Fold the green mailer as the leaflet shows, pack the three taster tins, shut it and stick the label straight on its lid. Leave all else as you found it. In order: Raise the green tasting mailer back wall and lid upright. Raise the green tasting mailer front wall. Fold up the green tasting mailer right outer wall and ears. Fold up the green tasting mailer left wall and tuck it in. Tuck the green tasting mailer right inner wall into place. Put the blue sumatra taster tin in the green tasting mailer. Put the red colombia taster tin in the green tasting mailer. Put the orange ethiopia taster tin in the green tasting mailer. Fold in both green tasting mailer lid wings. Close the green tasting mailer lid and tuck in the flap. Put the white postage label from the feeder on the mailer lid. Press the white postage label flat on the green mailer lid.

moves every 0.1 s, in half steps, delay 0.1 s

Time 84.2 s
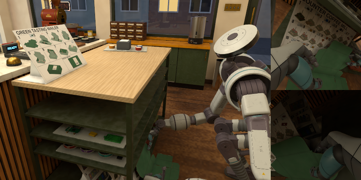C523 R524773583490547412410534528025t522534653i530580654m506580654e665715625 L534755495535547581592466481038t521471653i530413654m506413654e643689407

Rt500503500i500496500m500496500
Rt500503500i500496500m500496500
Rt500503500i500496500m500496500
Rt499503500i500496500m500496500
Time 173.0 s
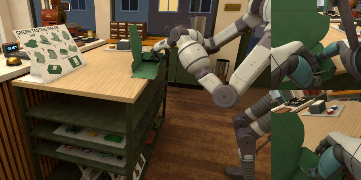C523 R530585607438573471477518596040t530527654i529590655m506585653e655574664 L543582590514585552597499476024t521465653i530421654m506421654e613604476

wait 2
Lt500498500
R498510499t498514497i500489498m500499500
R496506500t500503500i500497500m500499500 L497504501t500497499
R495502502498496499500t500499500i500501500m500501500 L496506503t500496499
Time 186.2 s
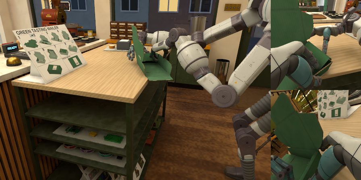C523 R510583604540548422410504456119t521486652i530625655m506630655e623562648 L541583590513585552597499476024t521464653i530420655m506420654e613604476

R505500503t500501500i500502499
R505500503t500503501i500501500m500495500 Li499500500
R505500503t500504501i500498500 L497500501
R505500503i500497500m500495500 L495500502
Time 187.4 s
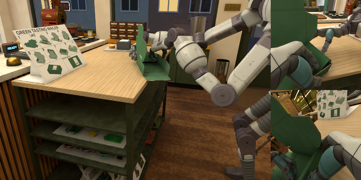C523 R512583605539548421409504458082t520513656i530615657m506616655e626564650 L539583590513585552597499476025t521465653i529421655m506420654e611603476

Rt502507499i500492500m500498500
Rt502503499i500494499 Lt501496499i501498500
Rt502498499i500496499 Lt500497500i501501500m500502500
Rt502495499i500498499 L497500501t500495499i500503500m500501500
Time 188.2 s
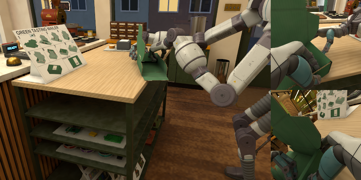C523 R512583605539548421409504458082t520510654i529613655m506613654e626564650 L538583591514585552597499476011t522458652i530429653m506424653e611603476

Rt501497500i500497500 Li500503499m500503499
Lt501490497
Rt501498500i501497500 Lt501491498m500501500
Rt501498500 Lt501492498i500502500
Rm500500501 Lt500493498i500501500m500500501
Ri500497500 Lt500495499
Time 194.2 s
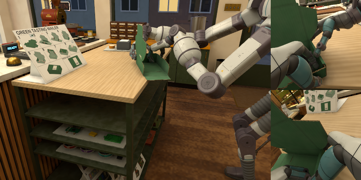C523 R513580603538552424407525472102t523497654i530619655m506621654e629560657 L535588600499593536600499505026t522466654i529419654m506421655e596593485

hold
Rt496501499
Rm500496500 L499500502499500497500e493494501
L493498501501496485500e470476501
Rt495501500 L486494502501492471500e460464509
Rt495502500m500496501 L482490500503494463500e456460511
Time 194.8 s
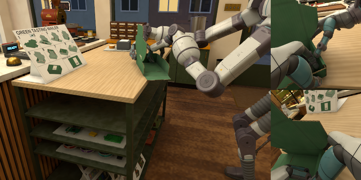C523 R513580603538552424407526472102t523496653i530619655m506620654e629560657 L535588600504593537600493507027t521468654i529420654m506421655e594591485

L484488501502498465500e459460506
L488492501502500479500e470470503
Rm500495500 L491492504i500500501m500499500
L496496507501500498500t501495499
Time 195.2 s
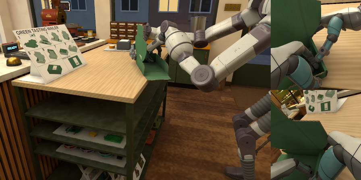C523 R513580603538552423407526472102t522497653i530619655m506620655e629560657 L533587601521590538596474508028t521469654i529419654m506421655e587584486

Rt495502501 L496496507t501494499
Lt501493499m500499500
Rm500494500 L496498503t501492499i501500500
R501504498 Lt501491498
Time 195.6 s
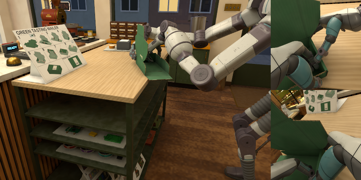C523 R513580603537552423407525472102t521497654i530619655m506620654e629560657 L533587601521590538596474509029t521469654i529420655m506420655e587583487

Lt501491498
Rt497501500m501493501 Lt500490498i501500500
Lt500490498
Rt498501499
R501500498501496494500 Lt500489498
R498496499504492484500 Lt500489497
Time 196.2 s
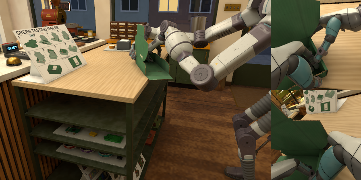C523 R513580603537552423407525472101t520497654i530619655m506620655e629560657 L533587602521590538596474509028t522467654i530419655m506419655e587583487

R493494501504486479500m500492500
R489496504500476482500t499500500 Lt499489497
R492502507495472493500t502499500m499491500 Lt499488497
R495508509487472507500m499491500 Li500501499
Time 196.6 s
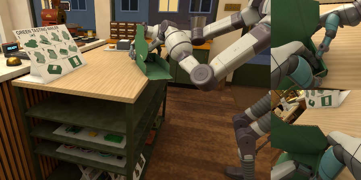C523 R512579604549549428413535465101t519498653i530619655m507621654e620553652 L533586602521590538596474509027t522467653i530419655m506419655e586583487

R500512509486480515500 Lt498488497
R503510504m500491500
Rt501500500m500492501
Lt499489497
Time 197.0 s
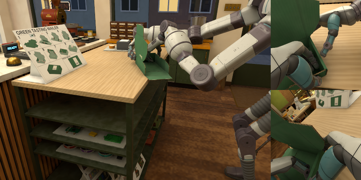C523 R511580606554547431416525451101t521498653i530619654m506619654e614551646 L533587602521590538596474509025t521465653i530419654m506419655e586583487

R500500500500500500500 L500500500
hold
Li500501501
Lt500491498
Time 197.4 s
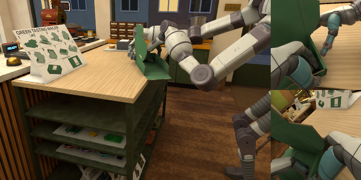C523 R510580606554547430416525452100t521498653i530619654m506617655e614551646 L533587602521590538596474509024t521463653i530419654m506419655e587584487

Rm500494500
R508504497497498501500 L496500498500500500500i501500500
R515510496495496506500m500495500 L494500499t500492499
R517514497495496506500m501495501
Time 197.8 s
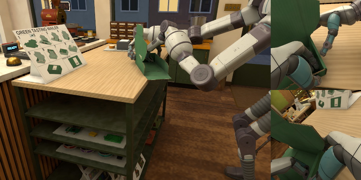C523 R510580606554547430416524452100t521498653i530619654m505618654e615551647 L533587602521590538596474509023t521463653i530420655m506419655e587583487

hold
R507510499496498503500 Lt499491498
R507514499493498510500 L494498499
R509520500487498518500i500497501 Li500498500
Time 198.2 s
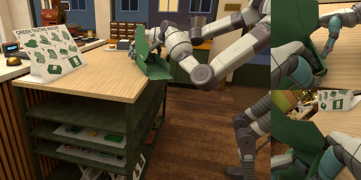C523 R512581605552548429415518450102t521497653i530620654m506620654e617554647 L533587602521590538596474509024t522465654i530421655m506419655e587583487

R509522500484500523500t500500501
R510522498485504521500i500496501
R511516496489506512500m499494500 Lt499491497
R510510494494506504500i500495501 Li501498500
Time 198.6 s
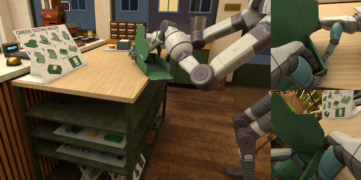C523 R512584605543548424413499451103t521496653i530621654m506618655e622561647 L533587602521590538596474509025t521465654i530420654m506419655e587583487

R509508496i499494501 L495496502i501497501
R509508496i500493501 L493496505t502490498
R506508496501500498500m500495500 L492494507t503490498e485484499
Rt501503500i500492501 L492494507e482482495
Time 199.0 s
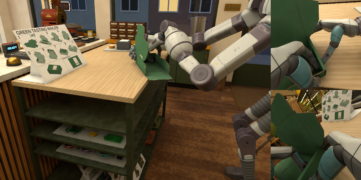C523 R513584605540547421412496453104t521496653i530622654m506618655e624564648 L533587602521590538596474509025t518466653i530421654m506419655e587583488

Lt504489498
Ri500491501m499496500 Lt505488498i500496501
Rt502504500
Ri499491501 Lt505488497
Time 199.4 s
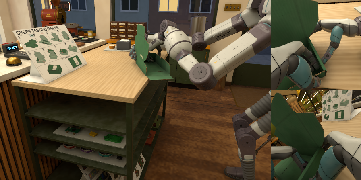C523 R513584605540547422412497453104t520495652i530621654m505618654e624563648 L533586603521590538596474509026t519466653i530420655m506419655e585582487

Rt502505500i499490501 L494496504500500500500t506488497i501496501
Rt502505501m500496500 Lt506487497
Rt503506501i500489502 Lt506487497i501496501
R505508494i500488502m500496500 L494500504t506487497
Rt503506502 L494504504i501495501
Rt504507502i499487502 L494506504t506486497
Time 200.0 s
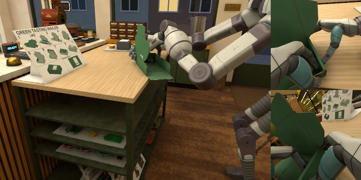C523 R513584606541547422412497452104t520495652i530621654m506618654e624563648 L533587603521590538596474509026t520466653i530420655m506419655e585581487

L493510505t506486497
Ri500486502 L493512505
Rt505508501 L493512505
R505508494t505508501i500485502 Lt504485497i500496501
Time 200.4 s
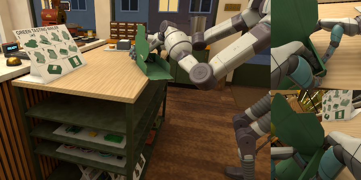C523 R513584606541547422412497452104t520496653i529621654m505619654e624563648 L533587603521590538596474509026t523466653i530419655m506419655e585582487

Rt506508502m501497500
Ri500484502 Lt503485496
Rt506509502 Lt502484496i500496500
Ri500483502m500496501
Rt506509502
Rt507509502i500482503 Lt501484497i501497501
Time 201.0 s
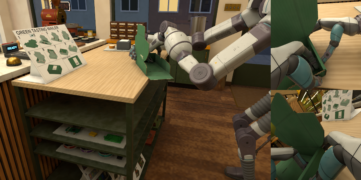C523 R513584606541547422412497452103t520496653i530621654m506619655e624563648 L533588603521590538596474509026t523466653i529419654m506419655e585582487

R504506493502500496500i500482502 Lt501484496
R500502496505492489500i500481502 L494508504
R499496497511490483500t507509501i499481502 L492510503
R501492498513492479500i499481502 L492510503t500484496i502498501
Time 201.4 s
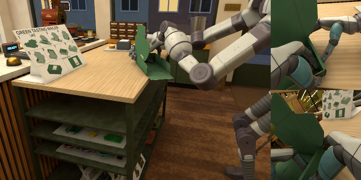C523 R512584606545547424414501449100t521498654i530620655m506618655e621561647 L533588603521590538596474509026t523465653i529418654m506419655e585582487

R504492497515496479500m500497500 Lt500483496
R504492497514496480500 Lt499483496
R504490496516500477500t506503501 Lt498482496
R504486493520504470500t506501501m500496500
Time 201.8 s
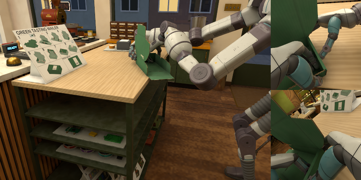C523 R512581606553548430416516448097t522502654i530619655m506620655e616555646 L533588603521590538596474509027t524466653i530419655m506419655e585582487

R507486490522510471500t507501500
R513488487520520479500t503499500m500494500e535502542 Lt497481495
R518498491513522493500t496495499
R520504496503514508500t494495499i500486501m501492500
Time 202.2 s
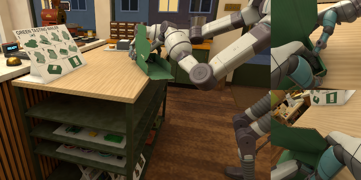C523 R512578604552549430415536462097t527502654i530616655m506622654e617552650 L533588603521590538596474509027t524466654i530419655m506419655e585582487

R516512499495506515500t495496499 Lt496480495i501498501
R513516500492500516500i499487501m500490500
R512516499491498513500i499487501m500490500 Lt496480495
R511514501494498512500i499487501m500490500
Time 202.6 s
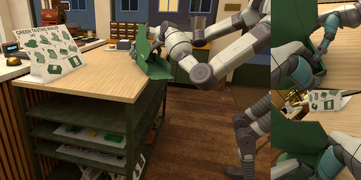C523 R513580603542552426409524466101t523497653i530617655m506621654e626558655 L534588603520590538596475510026t523466654i530419655m506419655e585582487

R509514500495498509500t497500500i500488501m500490500 Lt495479495
R509512500m500490500 Lt495479494i500498500
Rt492501500
Rt491501500i500489501m501490500 Lt495479494
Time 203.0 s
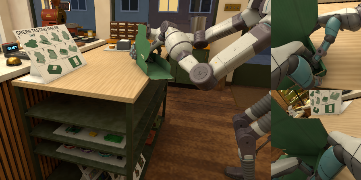C523 R514580603539552424408519466102t527497653i529617655m505620654e628561655 L534588603520590538596474510026t522465654i529419655m506419655e585582487

Rt490501500
Rt489501499m501489500
Rt488502499i501490501 Lt495479494i501499501
Rt487502499
Rt487502499
Rt486502499m501488500
R507508499t485502499i501491501 L489508499i502499500
R509506500t485502499 L490504497t495479493
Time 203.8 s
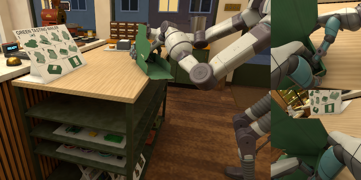C523 R514580603539552424408519467101t525497653i530617655m506620654e629561655 L534588603520590538596474510025t522465654i529419655m506419655e585582487

R513508502497500501500t485502499 L495504497500506500500
R520508505496506503500t485502499i501492502m501487500 L500504496500514500500i502500500
R529510508498512504500t485503499 L506504492501520498500
R537510507499516502500i500493501 L511504488501524498500t494481494i501502500
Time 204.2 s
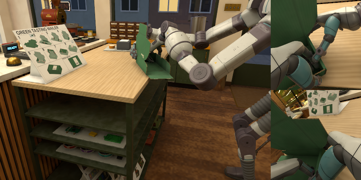C523 R515579604535552422406519471102t523497653i530617655m506621654e631562657 L535588603522591536597475505025t523463653i530417655m506420655e585582487

R540512505499518502500m501486500 L513504484503524499500t493481494
R539512502497518501500m501485500 L513504482503526499500
R539512502497518501500t485502498 L511504483501526498500i501502499
R538512501499518502500m501484500 L511504483501526498500t493482494i501503499
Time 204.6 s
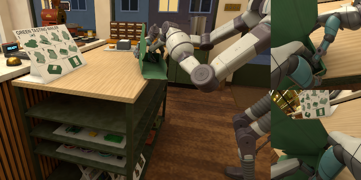C523 R520579605522552418403519486102t522497654i530618655m506621654e644567664 L540588601527591533596475490024t522463653i530418655m506420654e585582482

R539512502499518502500i500493501 L509504482501524498500t493482494
R540514500499518502500m500483500 L510502480502524496500i500502500m500499500e495494466
R541514498497518501500m500482500 L508502479502524496500t493483495
R538514497497516501500i499493501e560506523 L506502479501524498500t493484495
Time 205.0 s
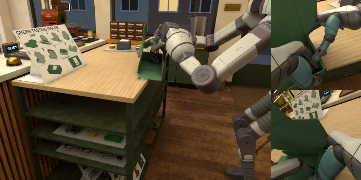C523 R525579605508553415402518502102t522498653i531618655m506622654e656569669 L544588598532591528593475475022t521463653i531420654m506420654e585582477

R533512497498512499500m500481500e548502520 L504500484501520498500i499501500
R527512496500506500500t485501498 L499500488501514498500
Rm500480500 L493500492t495485496
hold
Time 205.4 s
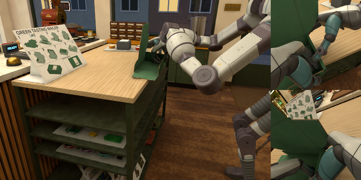C523 R529579605497553415403517514102t521498653i530618655m506622654e666570674 L547589596534591524590475464022t520462653i530421655m506419654e585581473

Ri499494501m500479500 Lt495486496i501500500
Lt496486496m499499501
Rm500478500 Lt496487496i500499500
R509512496 L490498493i500499500
R504510496t486500498m500477500 L493496487t496488496
R501508498 L493492479t496491497i500496500m500496501
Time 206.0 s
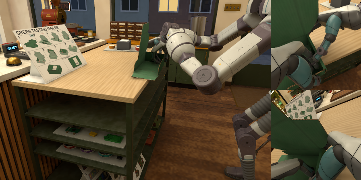C523 R529579605497552415402517514102t521498653i530618655m506621654e666570674 L547588596535591524590475464022t520462653i530420654m505420654e585581473

R498506499 L492486471t497496497i500493500m500491501
R500506500t487503499i500497500 L490464462500500504500t497494497i500498500m500495500
Rt488505500i500499500 L492430449499496515500t498498498i500497500m501496499
Rt489507501i500502500m501484499 L489406441500492527500t499503499i500495500m501496499
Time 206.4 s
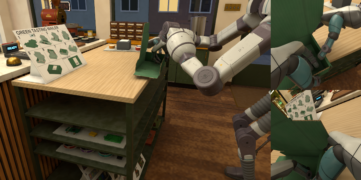C523 R528579605498552415402518513101t519493652i529613656m505615655e665570673 L547586591534591524590476464029t518463652i530415655m505413655e585581469

Rt490509501i500504500m501485499 L488400440500490531500t500508500i500491500m500493500
Rt492510500i500505499m501488498 L482412437501490534500t501513500i500489500m500491500
Rt505503500m500507500 L474430431503492535500t503516502i500491500m500491500e494470432
Rt508499500m500511501 L464454421505498534500t503512502i500494500m500494500e512478405
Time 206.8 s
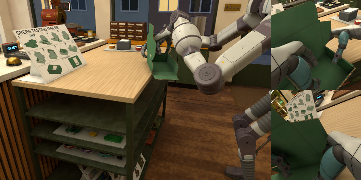C523 R529580605500552415402518512088t509500653i529617655m506601654e665570673 L543567579513596526595496470044t518471652i530407655m506406655e582575460

Rt509497501m500515501 L454476409512504530500e535488381
Rt509497501i501500500m500511500 L448494402514508530500e557494365
Rt507498500 L446502399515510528500t501501500e568492362
R500500500500500500500 L445502401514510530500e574484367
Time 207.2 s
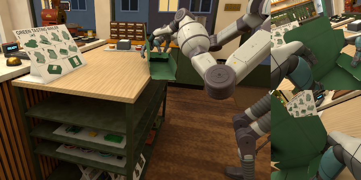C523 R529580605500552415402518511099t521498653i529619654m506616655e665570673 L534561562491594532594519470062t521483654i530401655m506401655e587572438

R500502500 L443504404515510528500e577480373
Rt499499500 L456502424513508522500e562480404
Rt497499500 L476504459507504513500e534490450
hold
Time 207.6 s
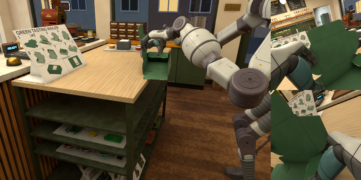C523 R529580605500552415402518511101t526497653i530618655m506619654e665570673 L522560544477588542586539466062t521483653i530401655m506401655e601568414

Rt496500500
Rt495501500i499501500 L499502502
hold
Rt495501500 L505500498t500501500i500498500m500498500
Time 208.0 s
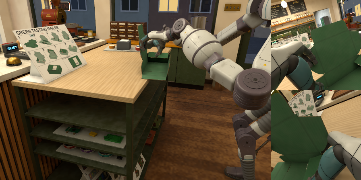C523 R529580605500552414402519511102t524496653i530619654m506619654e665570673 L522561543475587542585541466062t521483653i530401655m506401655e602567412

Rt495500500 L540498500496506500500t500504500i500496500m500494500
L574494508490514502500
Ri500499500 L581494530483522503500m500497500
Rt496501499 L567496554480526504500
